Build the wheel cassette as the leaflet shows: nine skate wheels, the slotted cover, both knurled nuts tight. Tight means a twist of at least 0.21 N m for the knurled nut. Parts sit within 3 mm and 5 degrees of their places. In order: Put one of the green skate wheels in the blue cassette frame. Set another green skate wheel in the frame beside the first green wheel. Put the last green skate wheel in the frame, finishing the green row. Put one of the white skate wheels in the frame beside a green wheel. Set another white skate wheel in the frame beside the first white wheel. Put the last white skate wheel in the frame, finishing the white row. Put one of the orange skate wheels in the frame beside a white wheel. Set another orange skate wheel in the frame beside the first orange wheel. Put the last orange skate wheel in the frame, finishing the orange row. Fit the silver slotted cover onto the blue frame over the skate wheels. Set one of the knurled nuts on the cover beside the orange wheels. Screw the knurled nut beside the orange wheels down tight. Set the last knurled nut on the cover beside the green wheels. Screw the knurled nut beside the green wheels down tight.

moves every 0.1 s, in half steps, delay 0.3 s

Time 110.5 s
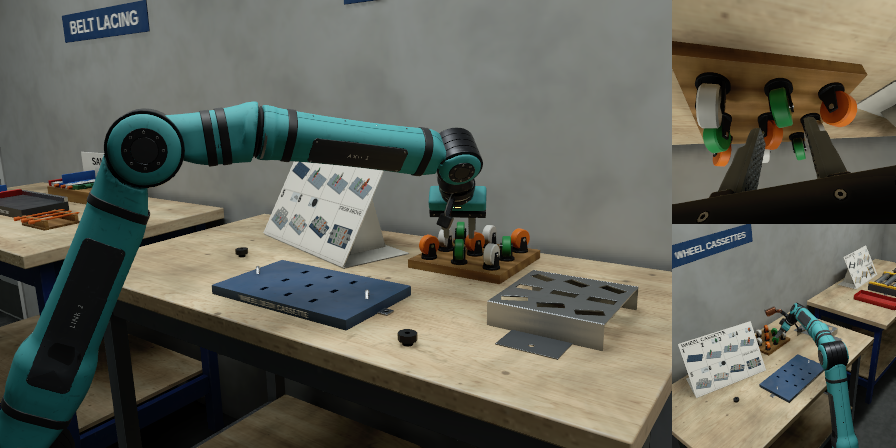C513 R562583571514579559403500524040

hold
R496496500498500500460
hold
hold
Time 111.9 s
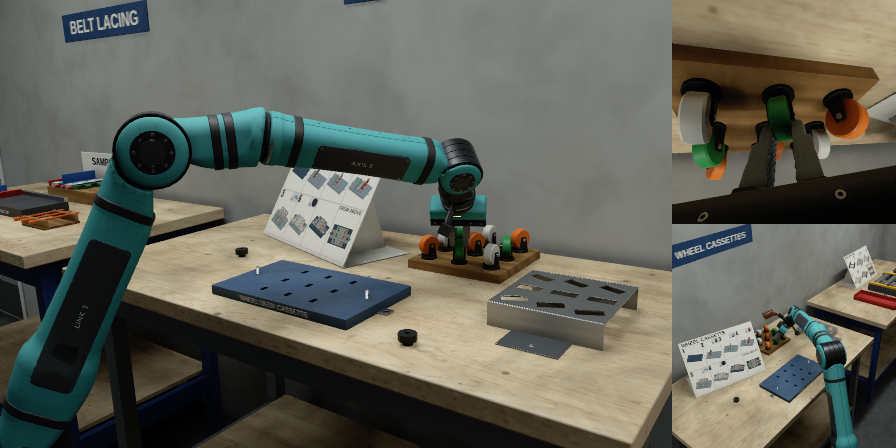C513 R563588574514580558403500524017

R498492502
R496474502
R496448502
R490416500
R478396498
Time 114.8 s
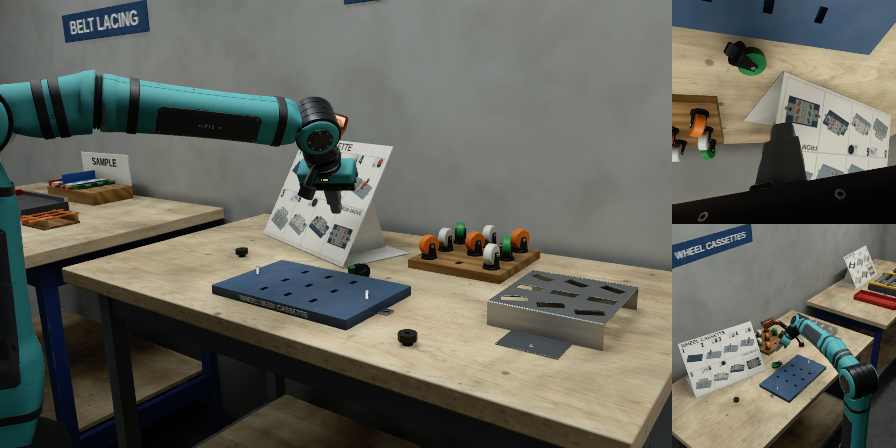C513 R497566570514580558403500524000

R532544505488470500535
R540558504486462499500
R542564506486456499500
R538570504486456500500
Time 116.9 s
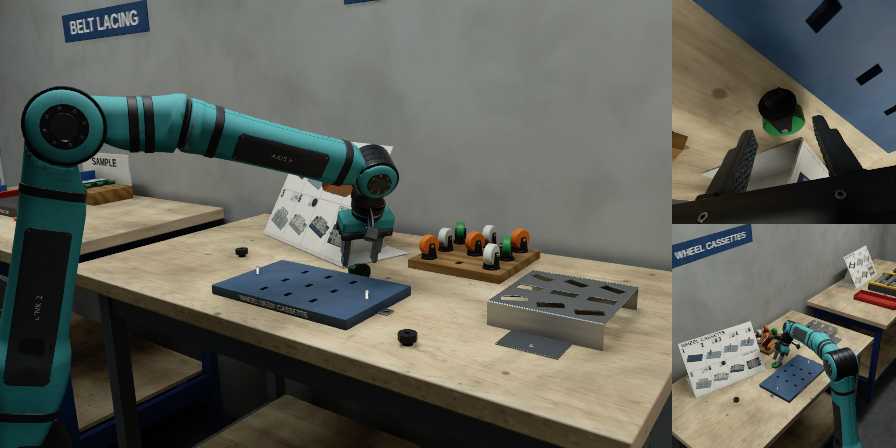C513 R508596572487590542405500470056

hold
hold
R498498499500500500460
R498498499500500500460
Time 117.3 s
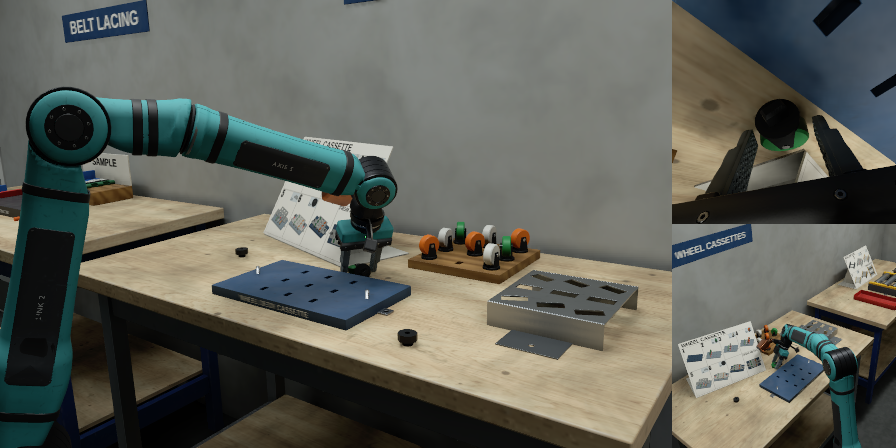C513 R507601574487590542405500470056

R498498499500500500460
R497498501500500500490
R497498501500500500490
R497498501500500500490
R498498499
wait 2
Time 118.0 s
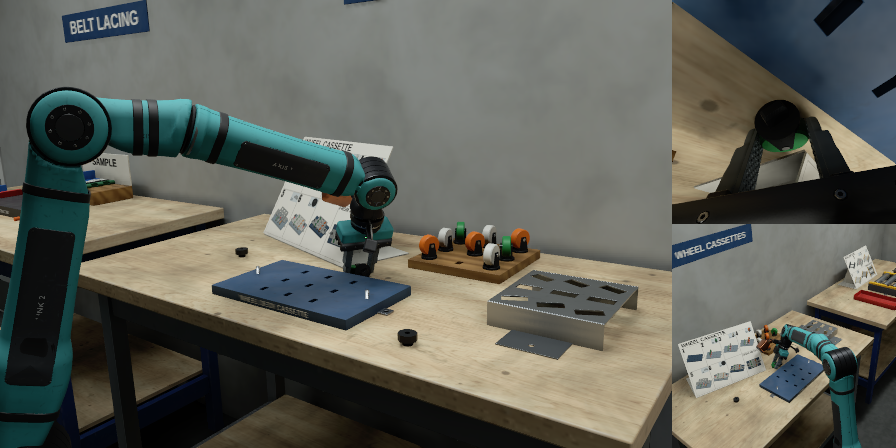C513 R507601574486590542405499470044

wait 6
R500474500
R500450500500502500500
R499434497500514500500
R497438494501528498500
R493448487501540498500
R488456479501544498500
R483466470500546500500
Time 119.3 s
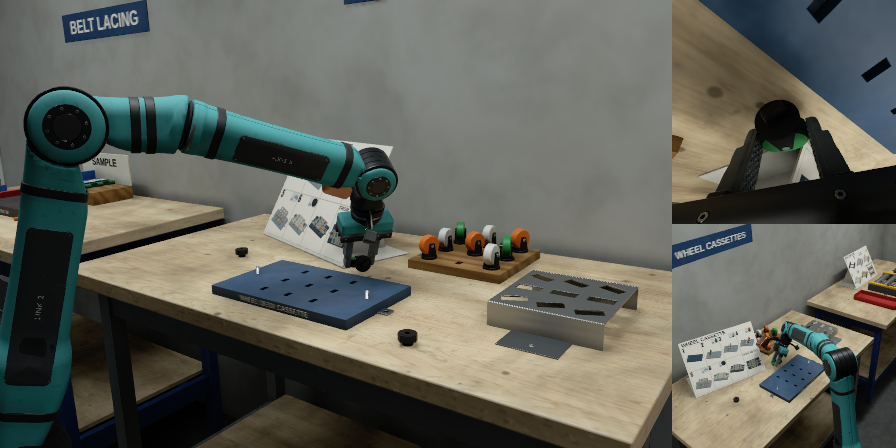C513 R507595574487590542404499472044

R478478462500546500500
R477486458500546500500
R475494456500546498500
R474496454500546498500
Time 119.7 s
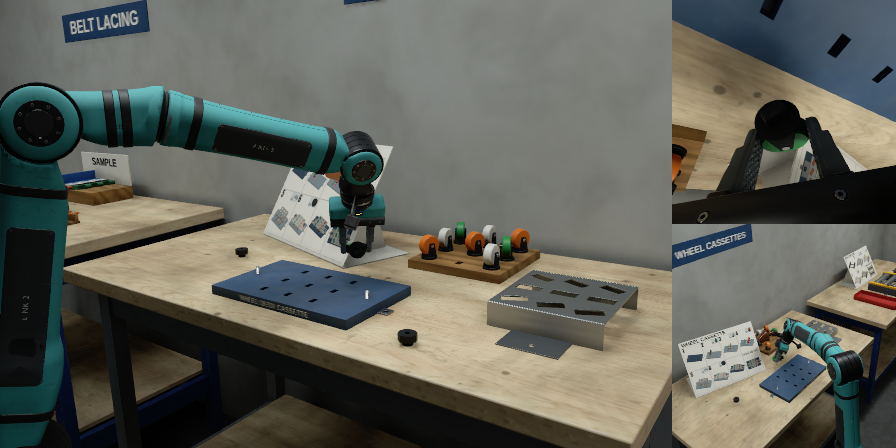C513 R506588571498590544400500497044

R473496453500548498500
R474498453500548500500
R474498455498546500500
R475498454498546500500
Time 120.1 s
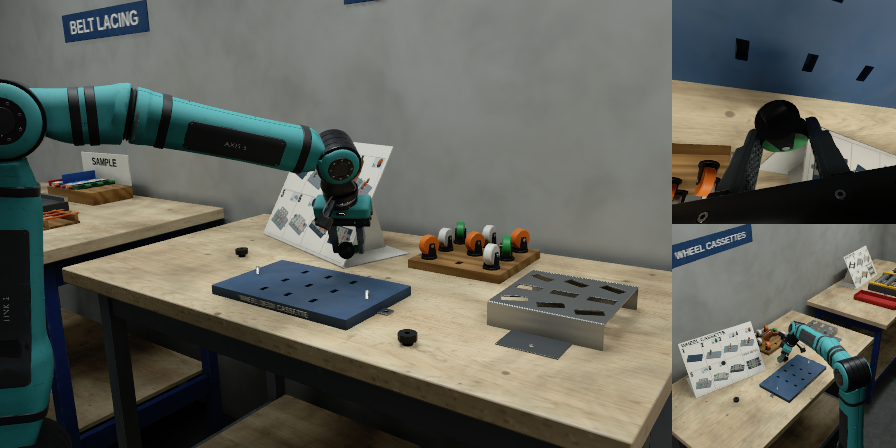C513 R502586563510590543403500524044

R475500455499546498500
R474508454499546498500
R476516460499546498500
R482526469500542500500
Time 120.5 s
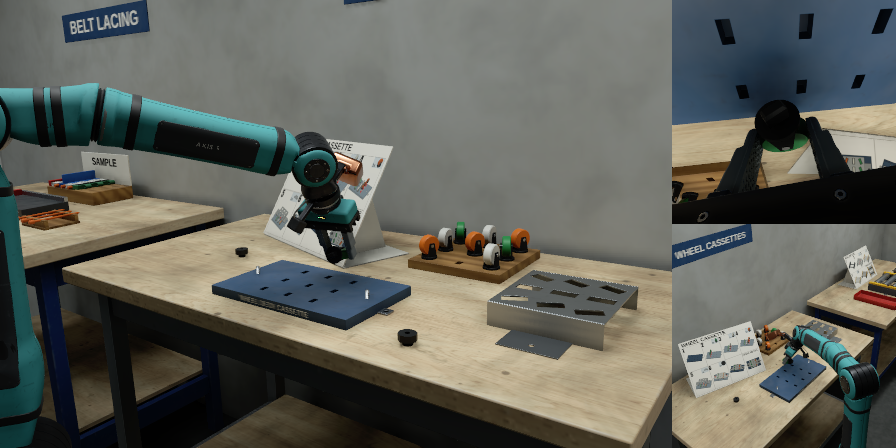C513 R498587556521590538413499550044

R490532480500538500500
R496538488500524500500
R498540494497514500500
R499528498
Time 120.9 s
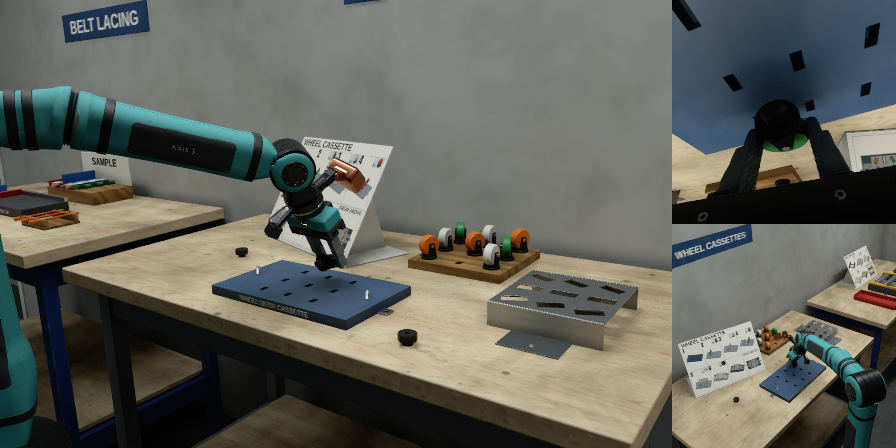C513 R494589549531590531430499572044

R497514500
hold
hold
hold
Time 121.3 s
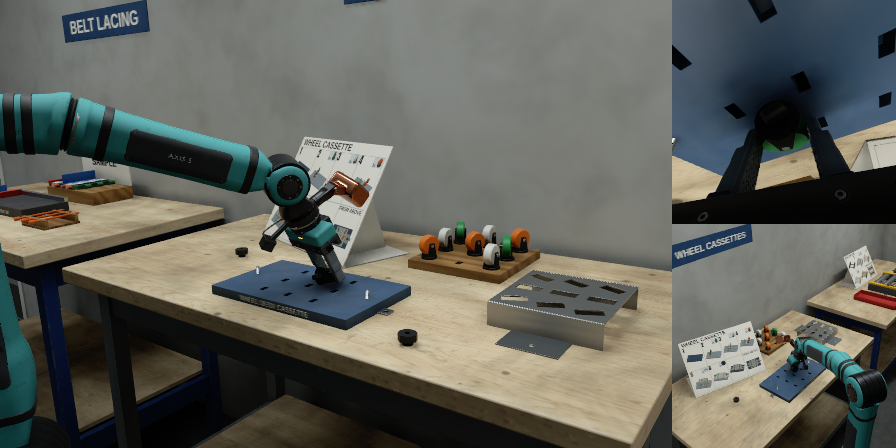C513 R494596547535590527439500579044

R497498500500500500516
hold
hold
hold
R499498499498500504500
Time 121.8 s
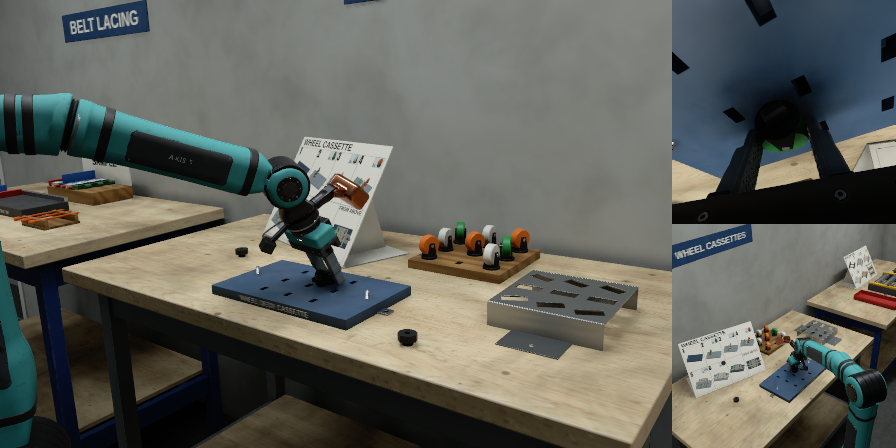C513 R494596547535590526439500579052

R499496499492500512500
R499496499485500522500
R499498499477500531500
R497496497473500536500
R497496497470500538500
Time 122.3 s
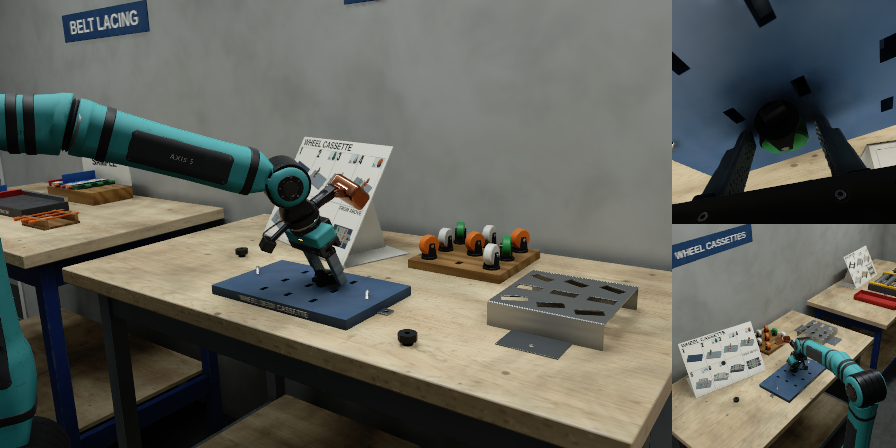C513 R493596547533591525439500579060

R494494497468500539500
R494492497470500540500
R494492498469500540500
R497490498472502539500
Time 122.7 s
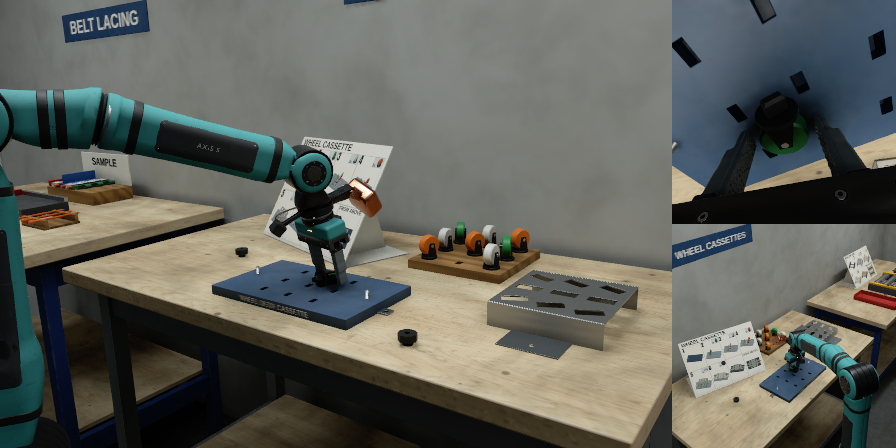C513 R493596547514598511439499579060

R497490498472502539500
R497490498471500538500
R497490498472500537500
R497490498476500532500
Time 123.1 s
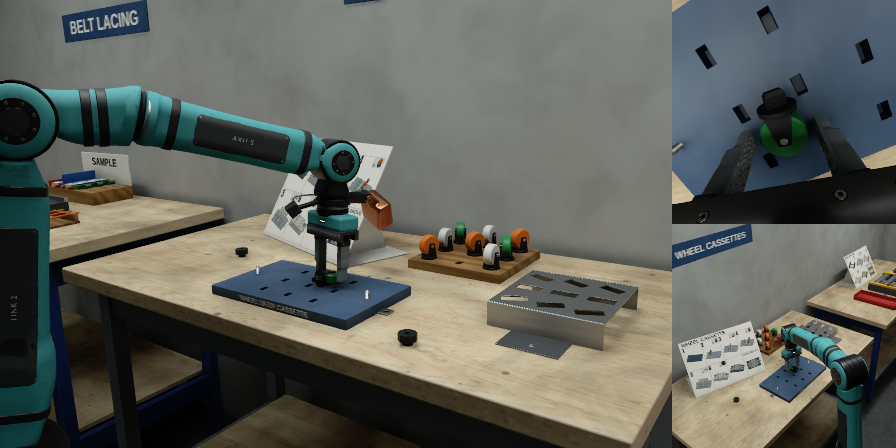C513 R493595547491599493440500580060

R497492498483500523500
R496494498491500513500
hold
hold
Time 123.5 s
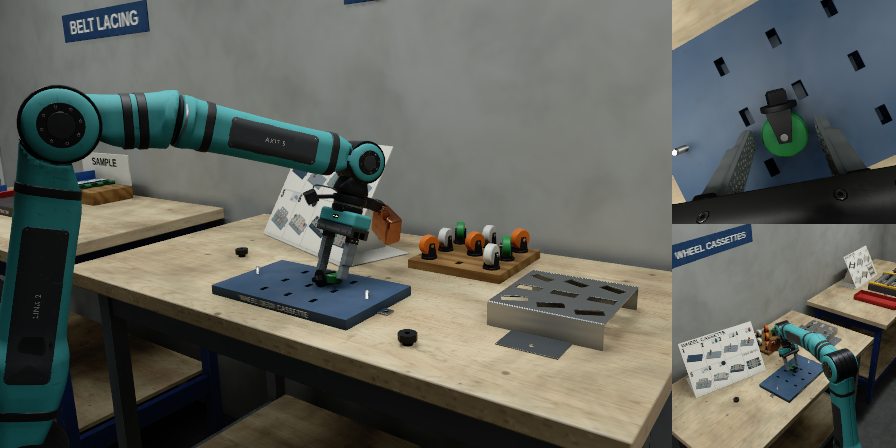C513 R493594546470593478440500580060

hold
R500510500
R500520500499500497460
R500522500499500497460
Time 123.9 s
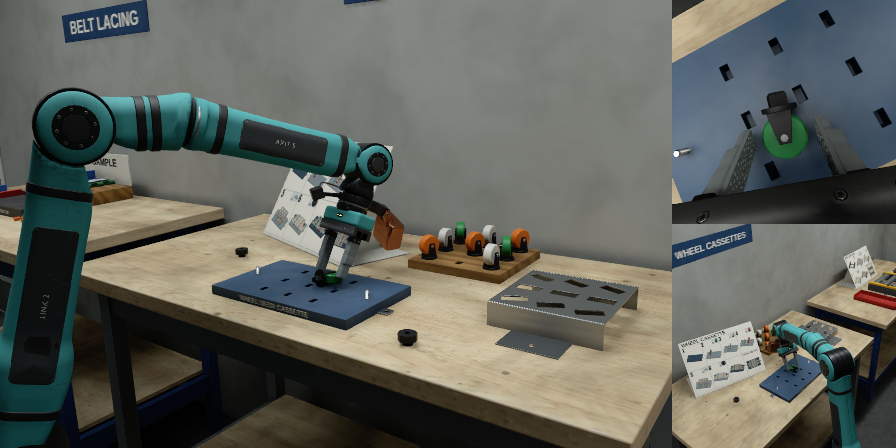C513 R492593546465590474440499580060

R500512500498500499460
R500506500500500500490
R500506500500500500490
R498506499501500498490
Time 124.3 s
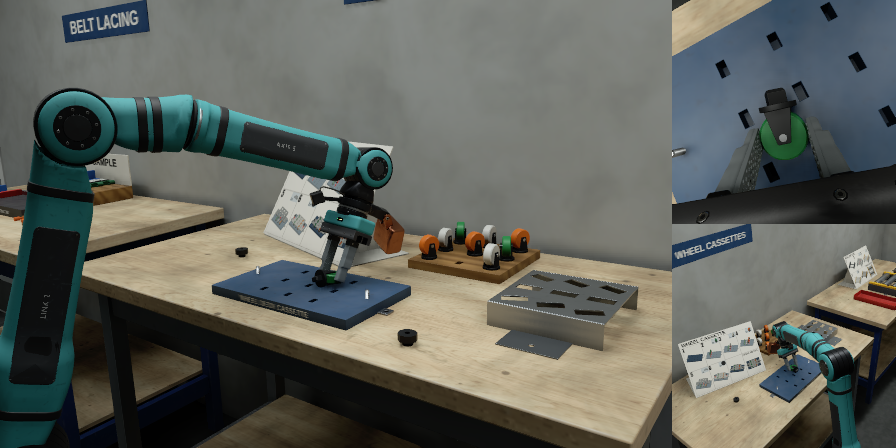C513 R493596546465590474440500580044

hold
hold
hold
hold
R498482499500500500506
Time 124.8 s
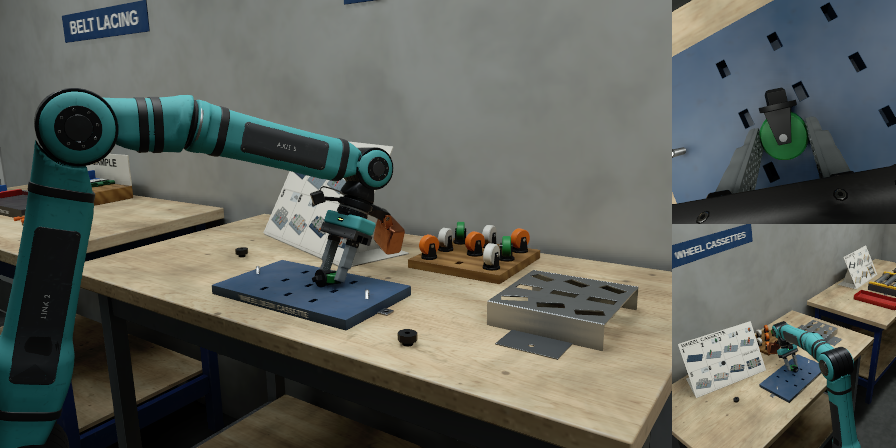C513 R493596546465590473440500580044

R499460502503498499500
R503440504510496489500
R507436508519494480506
R514442516527492473500
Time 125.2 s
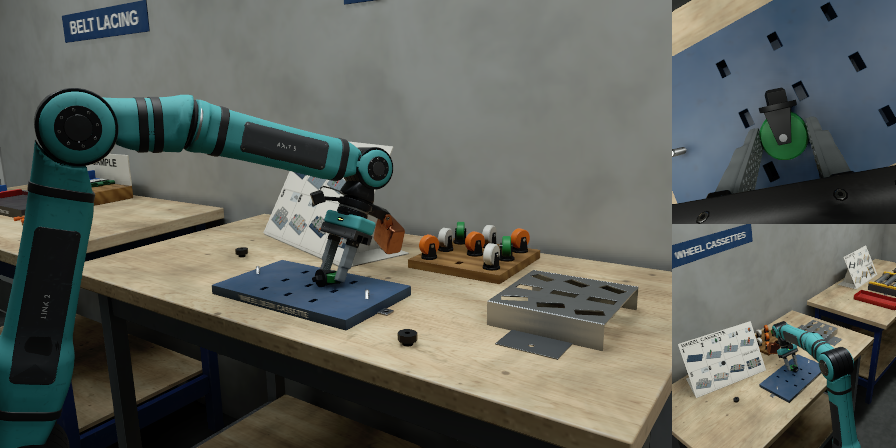C513 R493595546465590473440500580044

R522452526530490471500
R532462537532490470500
R538472544531490467500
R543480550530490468500
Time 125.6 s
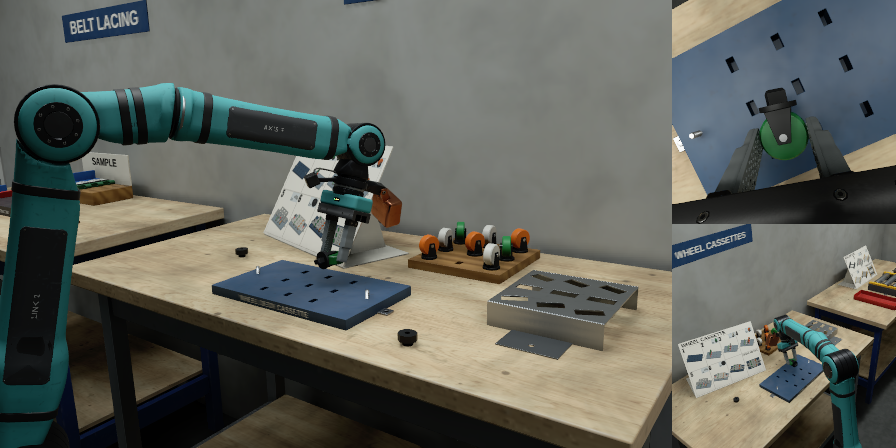C513 R494585548476596482437498577044

R545484550531490466500
R544486551533490468500
R543490551533488468500
R542500549533488468500
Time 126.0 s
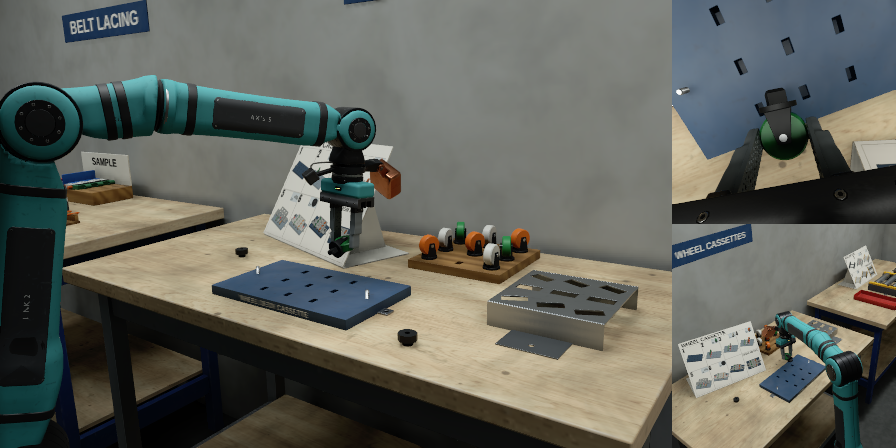C513 R501580556495600499432497573044

R538514547532490467500
R529528533532490467500
R518540522531490468500
R508544509527492473500
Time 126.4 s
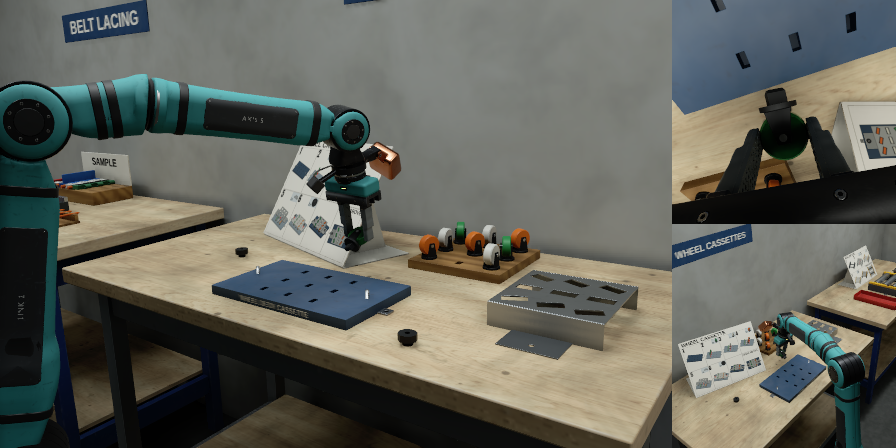C513 R509580564513598518426497567044

R502548503520494479500
R498548501513496486500
R498548501
R498534501
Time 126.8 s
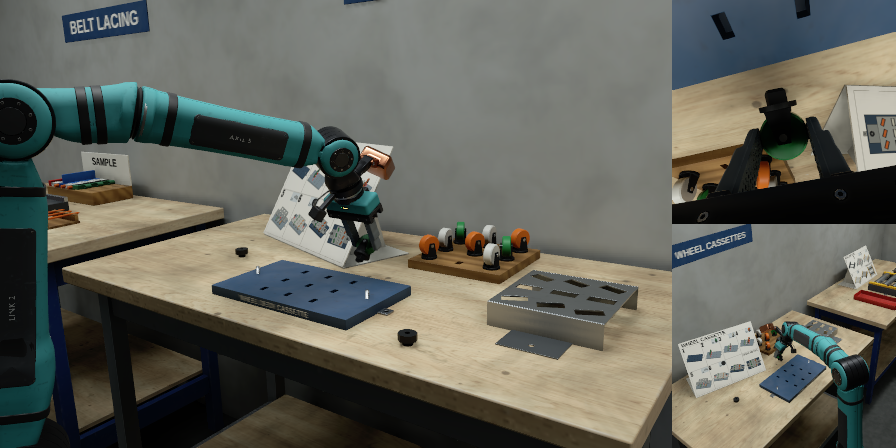C513 R512586568528589536422499563044

hold
R497504499
hold
hold
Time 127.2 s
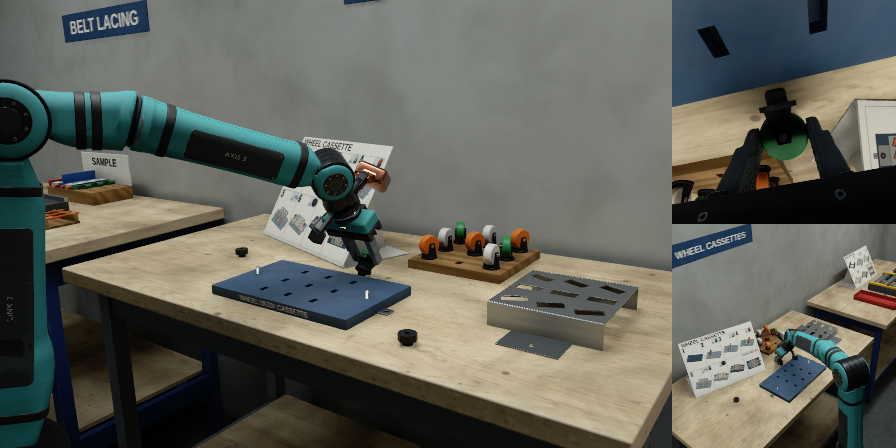C513 R513594568531586540421500562044

R494498492
R489496486498502501500
R485492483
R486488485
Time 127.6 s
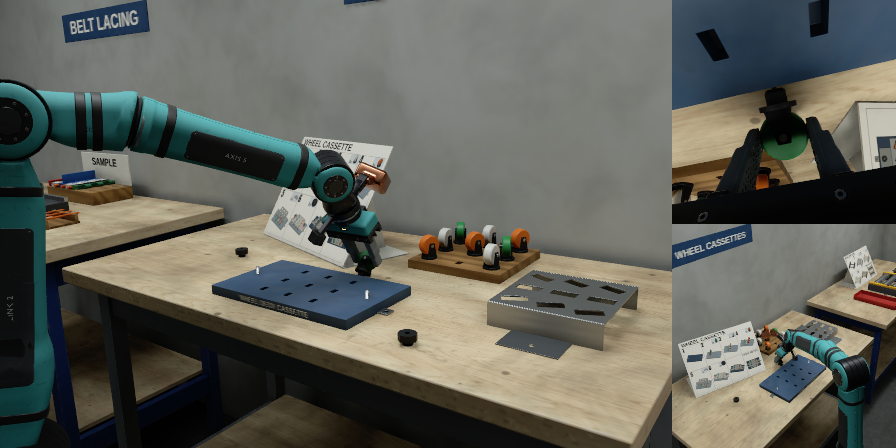C513 R512594568531586540421500562044

R487488487
R488488484
R487488482
R487486482500500500506
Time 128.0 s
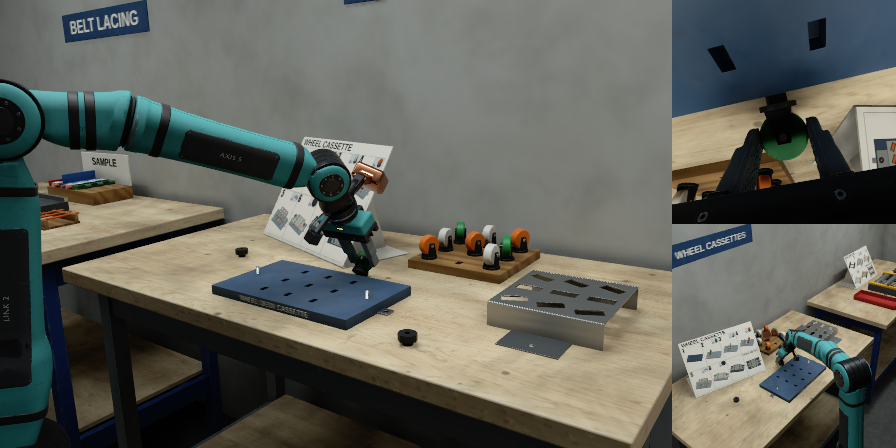C513 R511593566531587539422500562044

R485488483
R485490483
R488492486
hold
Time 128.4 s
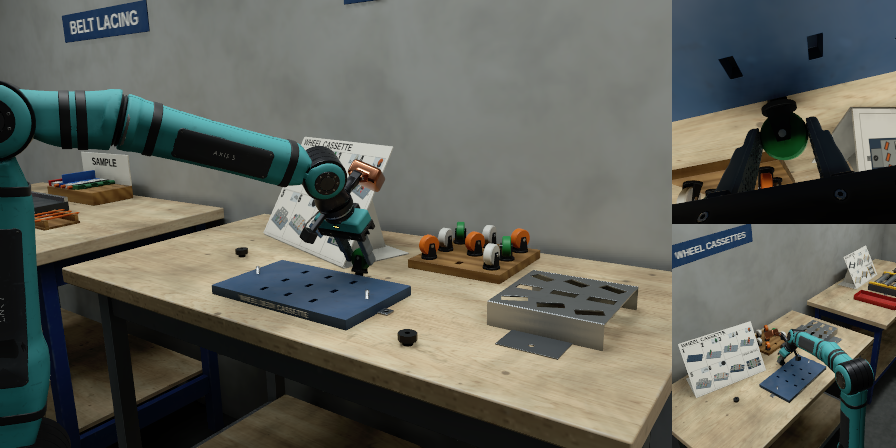C513 R509592564531586539422500562044

hold
hold
hold
hold
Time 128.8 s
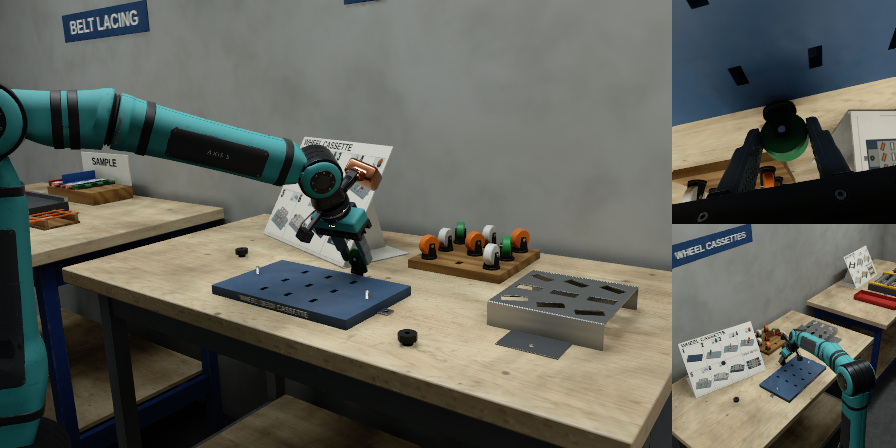C513 R507591561531586539422500562044

R501476502500502500490
R503454505500506500500
R505432506500518500500
R504428504502530499500
R497426506502540499500
R486430508503544498500
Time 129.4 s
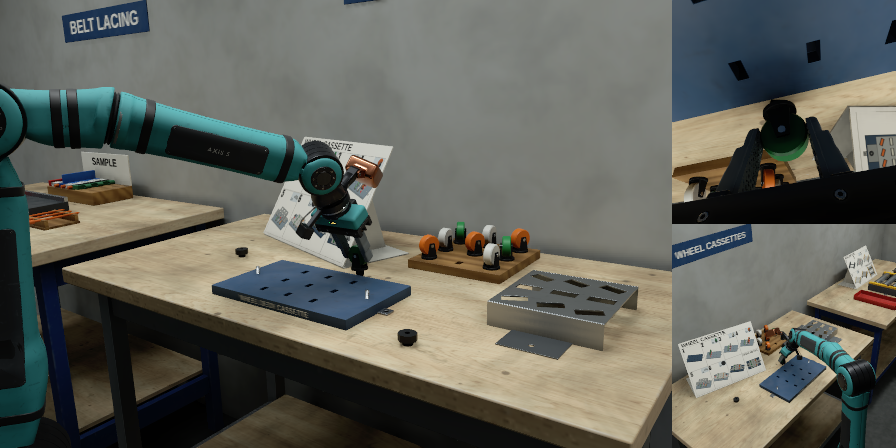C513 R507588562532587539423500563044

R469440512503546498500
R453452512504548499500
R440468514503548500500
R432482513503546500500
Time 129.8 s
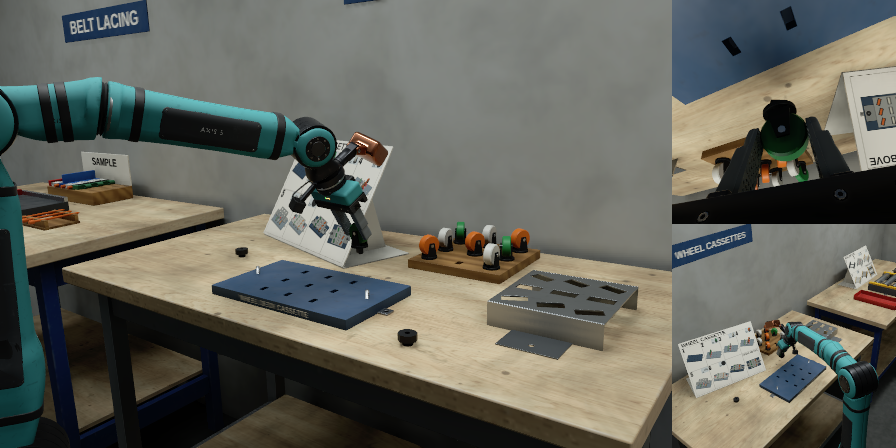C513 R507576563539586532437499578043

R430494512501546498500
R429500510503546500500
R427502511503546499500
R429510510503546499500
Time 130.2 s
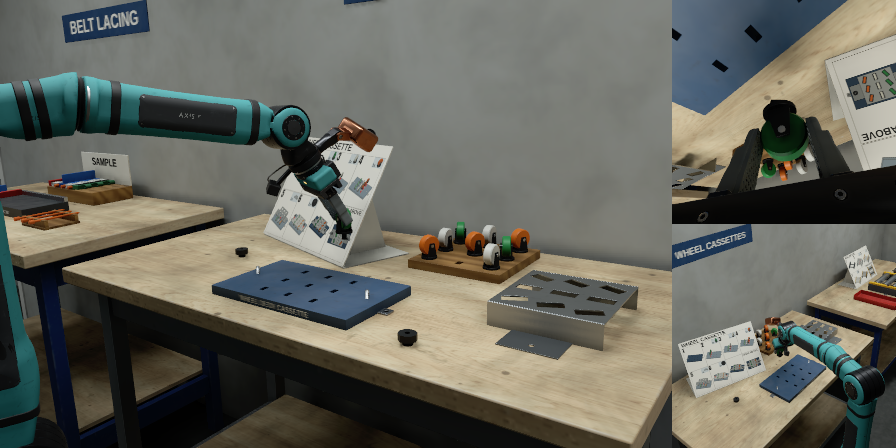C513 R499570565547586522461498592043

R435522508503546499500
R445538505502546501500
R462554503504546501500
R475560501502544500500
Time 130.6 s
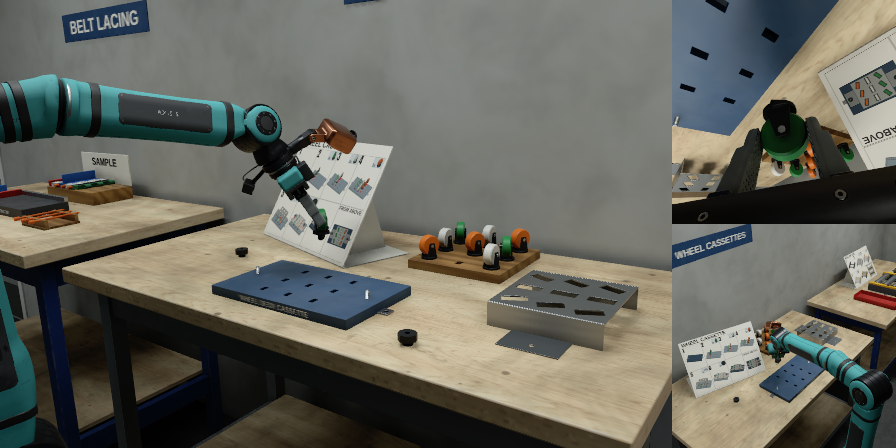C513 R486571567552585510488496599043

R486560498502532500500
R494550498500520500500
R496532496
R498514498500504500500
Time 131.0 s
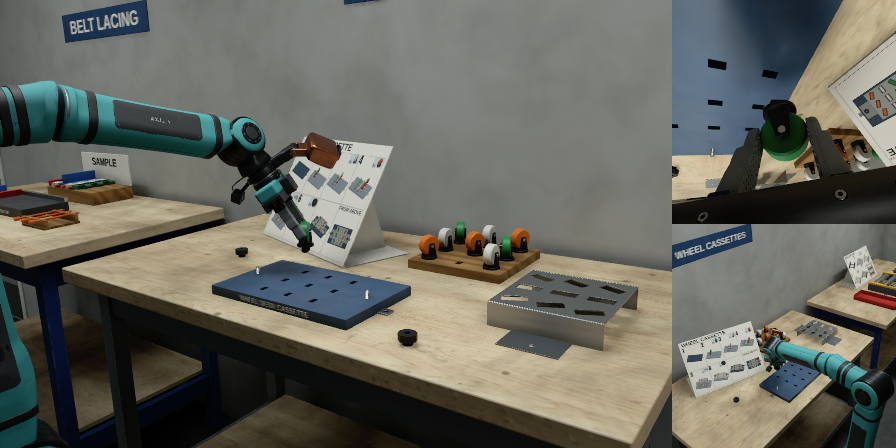C513 R479579568553585497515494599043

hold
hold
hold
R500498498
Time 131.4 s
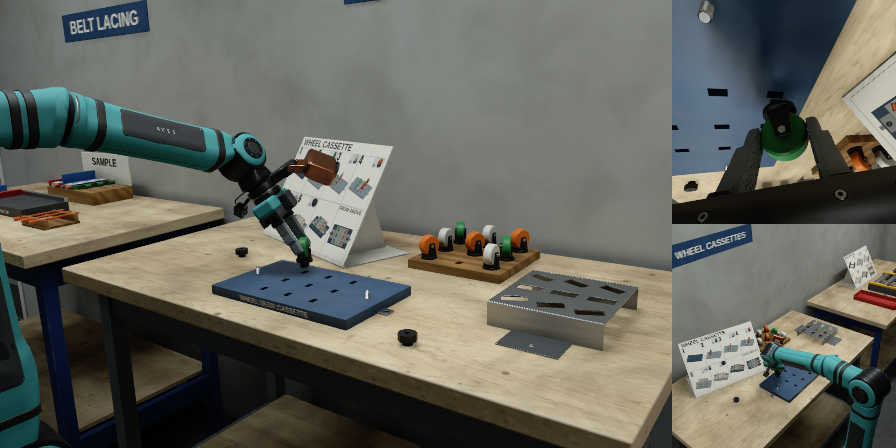C513 R478586568552585492524494597043

R500502496
R500506496
R498510496
R498512498
R498512498
R498512498
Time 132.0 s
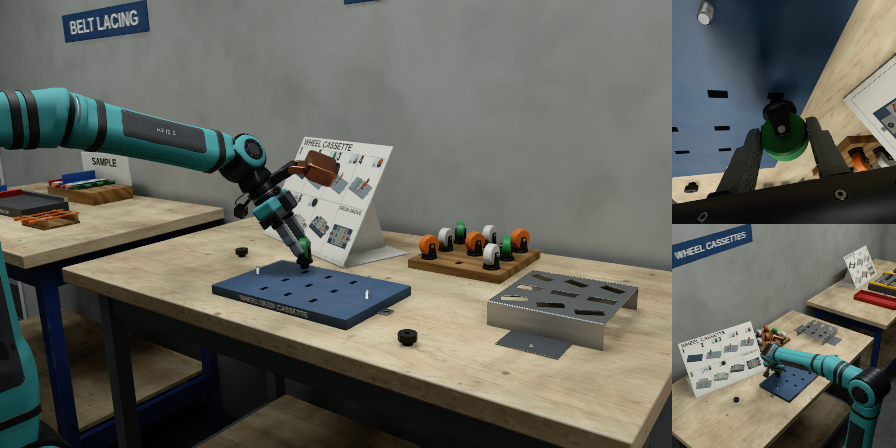C513 R478587568552585492524494597043

R498512498
R498512498
R498512498
R498510498
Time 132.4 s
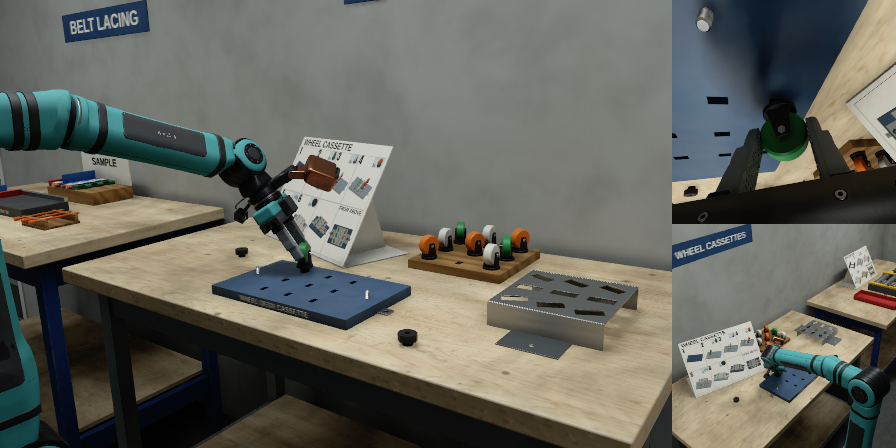C513 R478589568552585492524494597043

hold
hold
hold
hold
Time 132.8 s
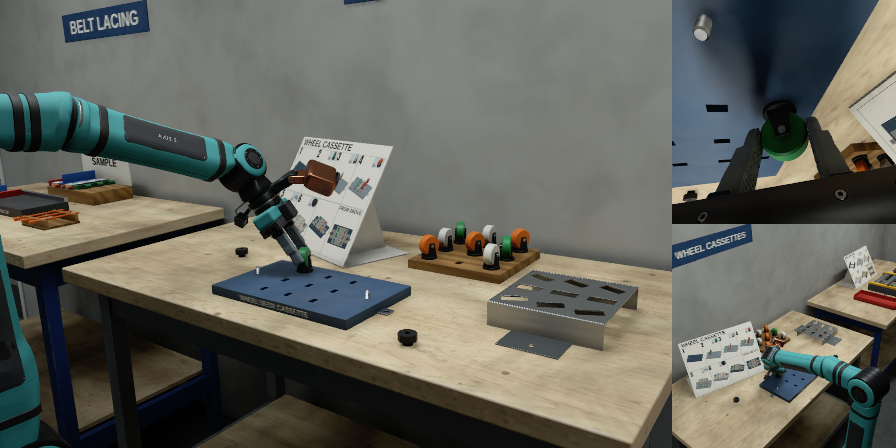C513 R478592568552585492524494597043

hold
R500498498500500500510
R500498498500500500508
hold
R498498500
hold
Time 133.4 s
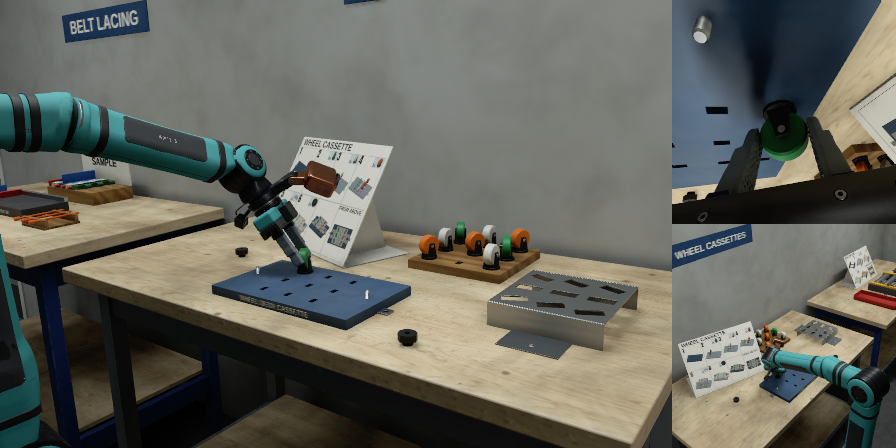C513 R478592568552585492524494597053

hold
hold
R498474498
R500448498500498500500
R514420500500486498500
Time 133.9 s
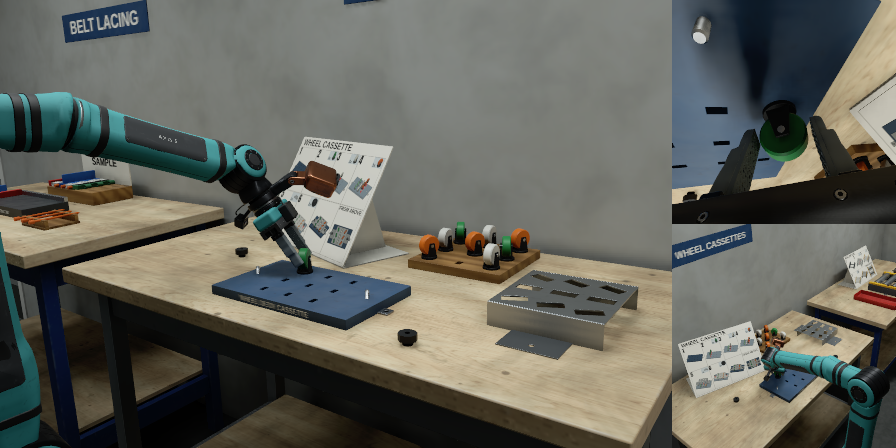C513 R478592568552585492524494597051

R536414502502472498500
R570434503502460496500
R598460502500456496500
R619484501501454496500
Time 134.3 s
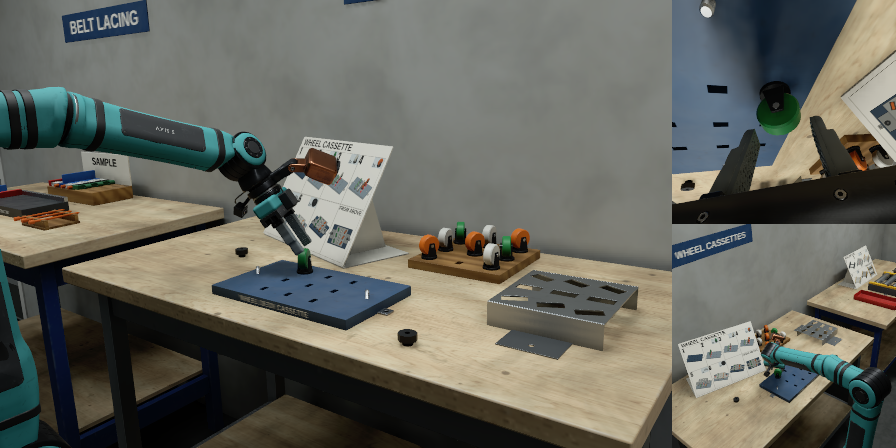C513 R479584568553585494520494598051

R624494500501454496489
R625494499502454494500
R623494498502454494500
R623494498501454494500
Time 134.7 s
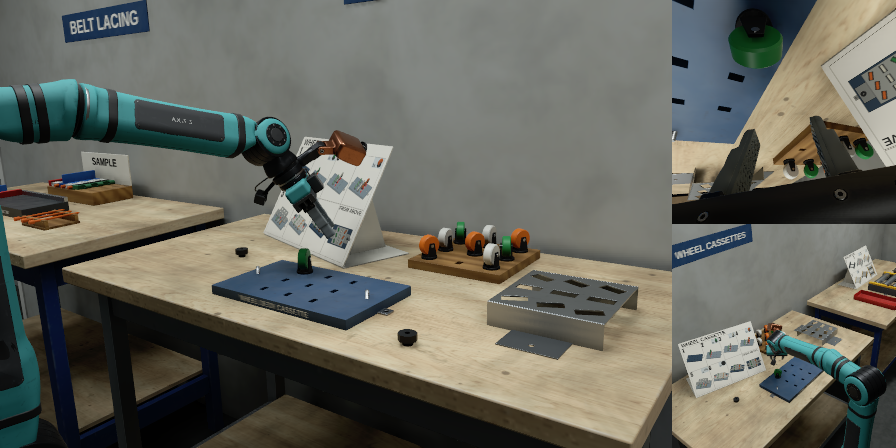C513 R496577569553584508494494600051

R623496498501454494500
R621494497501454494500
R622494498501454496500
R621494499501454496500
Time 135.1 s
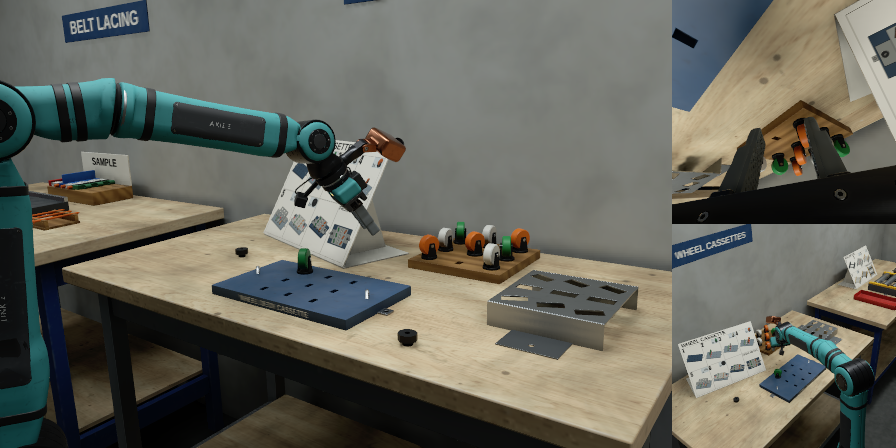C513 R518576569551583523467494594040

R620496499501452496500
R620496498500452494500
R618494498501454494500
R618494500501454494500
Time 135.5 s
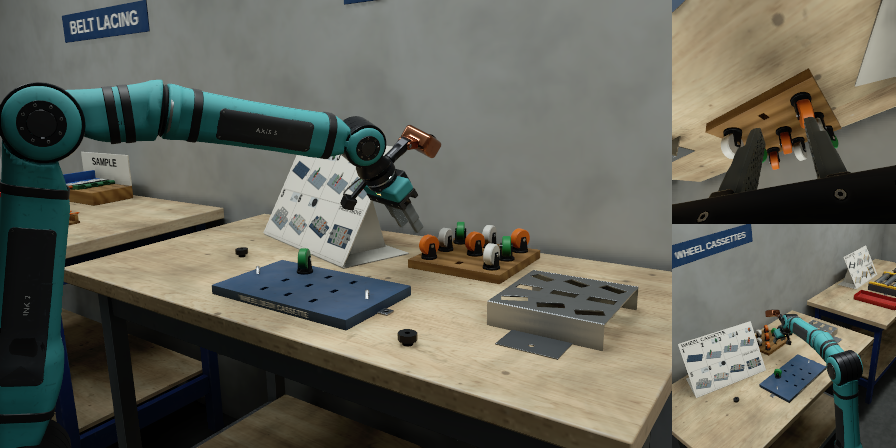C513 R539576569545582537443495582040

R617494499501454495500
R619496498502454495500
R616498499500454496500
R611506504501454496500
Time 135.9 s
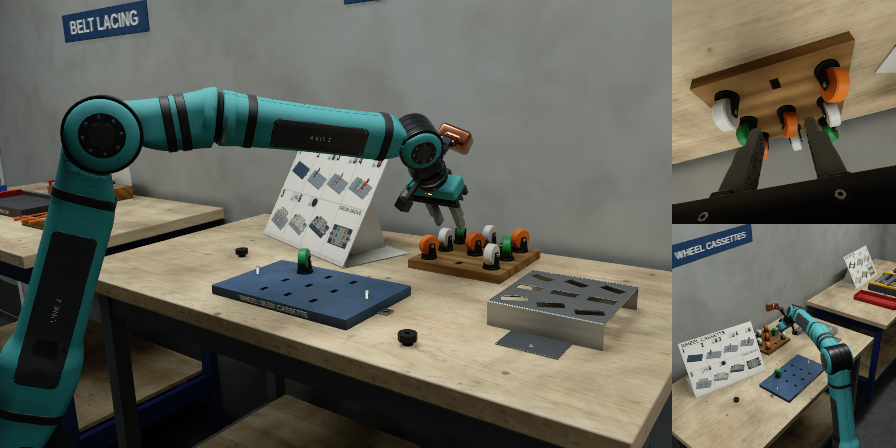C513 R559575568535581548422496562040

R600514512501456496500
R573526522502464498500
R545530526502474498500
R517522523500484498500
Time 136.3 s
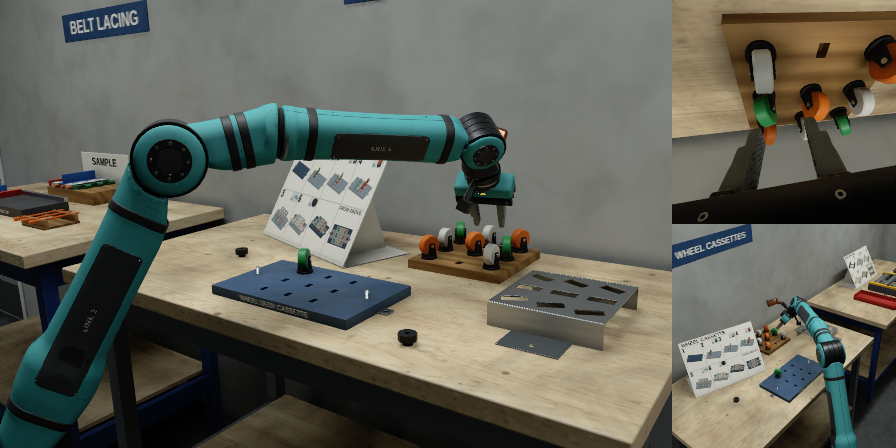C513 R580576568522580556408499539040

hold
hold
hold
R500510510
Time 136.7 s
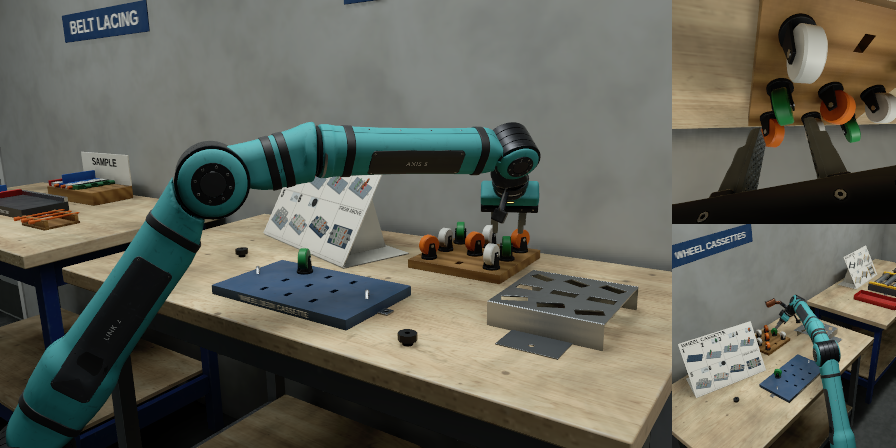C513 R588581572514579559403500524040

R502522520
R501532528502500500500
R501532528
R500520518
hold
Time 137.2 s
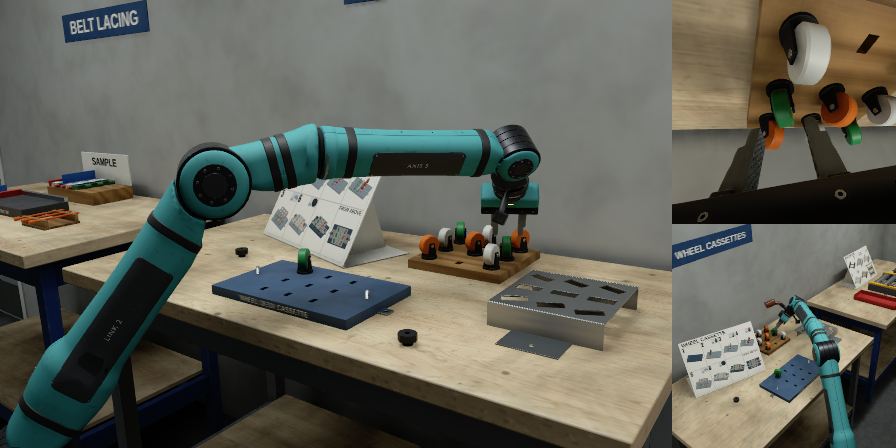C513 R588583573514579559403500524040

hold
R498496500500500498460
hold
hold
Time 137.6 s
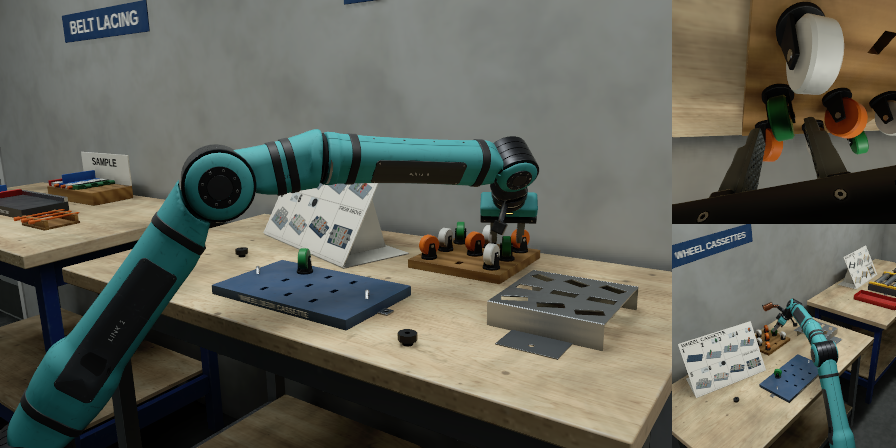C513 R589587577514579560403499524040

hold
hold
hold
hold
